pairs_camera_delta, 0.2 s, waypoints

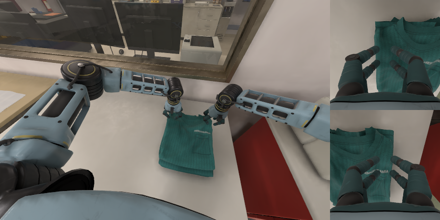R 260 59 616, 3 53 85, 98 15 -13, 22, tips 19 -19 131, 19 19 131, -19 19 131, -19 -19 131. L 45 27 644, 3 53 85, 98 15 -13, 23, tips 19 20 132, 19 -19 131, -19 -19 132, -19 19 131. Base. Head 15 50. Camera 660, 0 -64 -77

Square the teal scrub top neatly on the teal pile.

R: position x=+5 y=-7 z=+8 rotation rx=+2.0 ry=+0.2 rz=-0.1 grip=+1 thumb thumb_x=+0 thumb_y=-1 thumb_z=+0 index index_x=+0 index_y=+0 index_z=+0 middle middle_x=+0 middle_y=+0 middle_z=+0 ring ring_x=+0 ring_y=+0 ring_z=+0 | L: position x=-2 y=-8 z=+9 rotation rx=+2.0 ry=+0.2 rz=-0.1 grip=-1 thumb thumb_x=+0 thumb_y=-1 thumb_z=+0 index index_x=+0 index_y=+0 index_z=+0 middle middle_x=+0 middle_y=+0 middle_z=+0 ring ring_x=+0 ring_y=+0 ring_z=+0 | base forward=+0 left=+0 turn_left=+0.0 | head pan=-0.1 tilt=+0.0
